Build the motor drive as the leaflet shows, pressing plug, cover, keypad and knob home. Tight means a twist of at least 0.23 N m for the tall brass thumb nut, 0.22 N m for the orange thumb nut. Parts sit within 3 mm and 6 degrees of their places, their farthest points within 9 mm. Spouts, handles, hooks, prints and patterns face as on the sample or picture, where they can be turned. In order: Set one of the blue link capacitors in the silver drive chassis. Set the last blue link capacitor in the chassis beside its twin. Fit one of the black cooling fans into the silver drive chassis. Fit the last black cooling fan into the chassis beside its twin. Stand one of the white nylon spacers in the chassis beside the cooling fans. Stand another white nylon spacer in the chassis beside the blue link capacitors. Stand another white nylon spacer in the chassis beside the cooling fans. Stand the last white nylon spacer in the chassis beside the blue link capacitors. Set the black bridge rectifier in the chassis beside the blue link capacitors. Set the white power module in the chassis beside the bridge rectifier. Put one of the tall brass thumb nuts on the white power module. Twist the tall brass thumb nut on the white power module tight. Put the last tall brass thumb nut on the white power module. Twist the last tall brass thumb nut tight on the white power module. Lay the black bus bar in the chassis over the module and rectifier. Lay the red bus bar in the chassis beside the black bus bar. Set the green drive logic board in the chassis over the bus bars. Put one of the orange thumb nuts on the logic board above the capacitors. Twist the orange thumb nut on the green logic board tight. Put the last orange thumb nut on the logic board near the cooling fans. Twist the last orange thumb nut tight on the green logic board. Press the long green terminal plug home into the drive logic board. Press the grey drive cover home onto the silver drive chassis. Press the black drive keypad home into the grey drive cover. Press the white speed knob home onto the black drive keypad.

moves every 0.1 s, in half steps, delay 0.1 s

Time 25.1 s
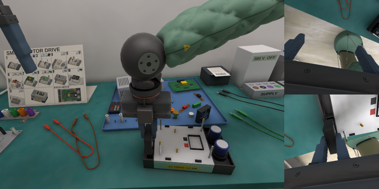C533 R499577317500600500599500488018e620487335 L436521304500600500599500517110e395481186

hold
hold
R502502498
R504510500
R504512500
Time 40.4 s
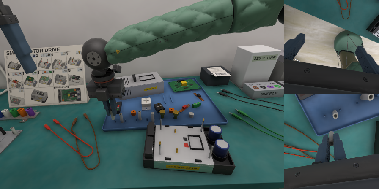C533 R470580346500600501599501488010e597498338 L436521304500600500599500517110e395481186

R574460432
R574464430e558466491
R574468428
R578470425
R578474427
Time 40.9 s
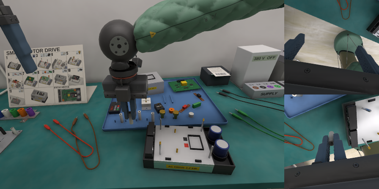C533 R490570327499600500599501488010e616487334 L436521304500600500599500517110e395481186

R570482436e547480489
R561492442e539484490
R542502458
R525508477
R513506489
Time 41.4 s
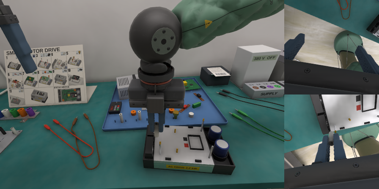C533 R505568313500600500599500488010e627483332 L436521304500600500599500517110e395481186

hold
hold
hold
R502504498
R502512498
R502512498
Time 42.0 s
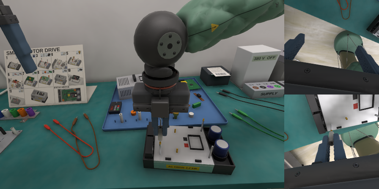C533 R506570312500600500599500488010e628483332 L436521304500600500599500517110e395481186

R502510498
R504510498
R504512498
R502520498
R502528498e482512509
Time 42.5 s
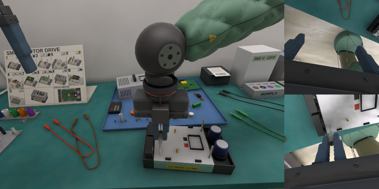C533 R507574312500600500599500488010e626485334 L436521304500600500599500517110e395481186

R502530500
R502528500
R502530498
R502528498
R502518498
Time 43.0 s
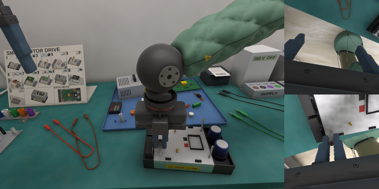C533 R506583312500600500599500488010e624488336 L436521304500600500599500517110e395481186

R504508498
hold
hold
hold
R502498498500500500510
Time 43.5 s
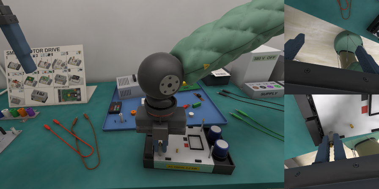C533 R507585312500600500599500488010e624489336 L436521304500600500599500517110e395481186

R502498498500500500509
hold
hold
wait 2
R502476498
R502454502e502488492
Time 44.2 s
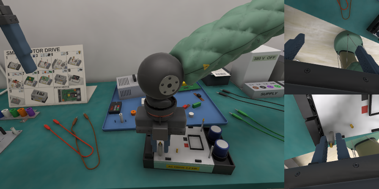C533 R506585312500600500599500488019e624489336 L436521304500600500599500517110e395481186

R497442516e504486492
R490444537e500496498
R480460565e490512507
R471482592e479528515
R470502600e471538522
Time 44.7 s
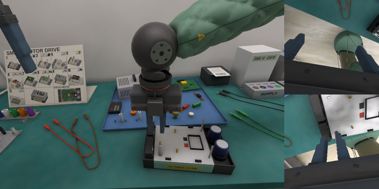C533 R504573321500600500599500488019e626486334 L436521304500600500599500517110e395481186

R468510602502500500507e465542524
R470520600502500500500e461544524
R472528598e459548524
R475532586e459548522
R478534571e461546520
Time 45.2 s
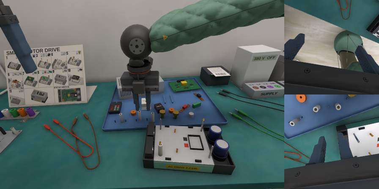C533 R494577349501600499599499488026e618496340 L436521304500600500599500517110e395481186

R485532549e469538516
R494526526e479530511
R500512508e486518507
R502502500
hold
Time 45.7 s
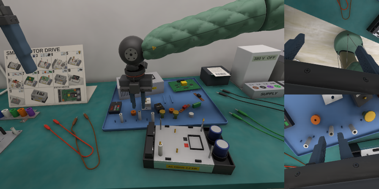C533 R491585361500600500599499488026e613503343 L436521304500600500599500517110e395481186

hold
hold
hold
R502512498
R502528498
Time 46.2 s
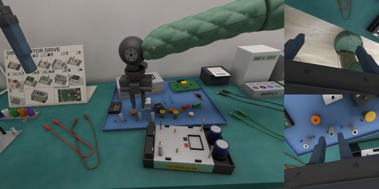C533 R490586361500600500599500488026e613503343 L436521304500600500599500517110e395481186

R502536500
R502534500
R502524498
R502512496
R502504498
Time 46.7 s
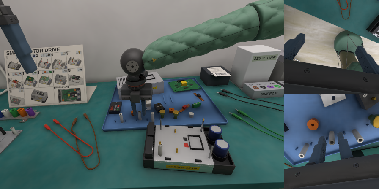C533 R490594361500600500599500488026e612508345 L436521304500600500599500517110e395481186

R502500498
hold
R502498498500500502474
hold
R502496498500500500500
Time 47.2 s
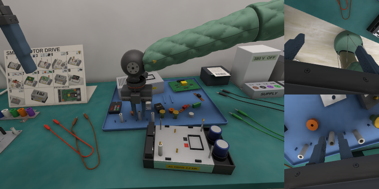C533 R490595361500600500599500488022e613508345 L436521304500600500599500517110e395481186

hold
hold
hold
R504476500e490494497
R506452496
R515426483500502500500
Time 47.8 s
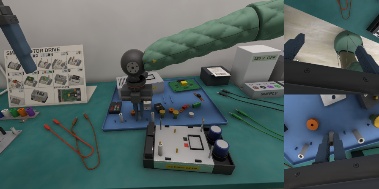C533 R490592361500600500599500488010e613505343 L436521304500600500599500517110e395481186

R528414468500504500500
R547416453500508500500e539454480
R559430439500510500500e549454477
R564442432500510500500e555462479
R568452426498510500500e557466479
